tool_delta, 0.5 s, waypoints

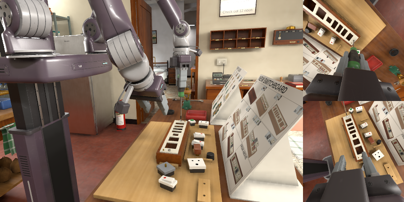R 8 160 551, 28 75 60, 90 1 -43, 47. L 124 135 832, -1 100 0, -23 0 97, 30. Base. Camera 363, -1 24 97, 100 3 0

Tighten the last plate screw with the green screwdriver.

R499500500 L502500500501500368490 B500500500
